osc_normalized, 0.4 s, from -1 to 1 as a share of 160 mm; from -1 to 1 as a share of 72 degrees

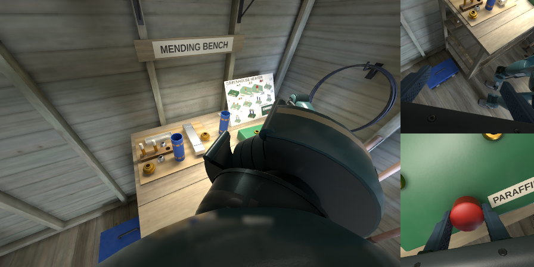R 2 -745 93, 0 1 -100, -76 -64 0, 46. L 376 246 345, 16 -67 -73, -98 -20 -2, 110. Base. Head -57 41. Camera 74 -70 578, 41 -63 -66, -84 -54 0

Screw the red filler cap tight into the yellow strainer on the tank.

[-0.001, 0.001, -0.008, -0.002, 0.006, -0.661, 0.35, 0.000, 0.000, 0.000, 0.000, 0.000, 0.000, -1.00, 0.000, 0.000, 0.000, 0.000, 0.000]
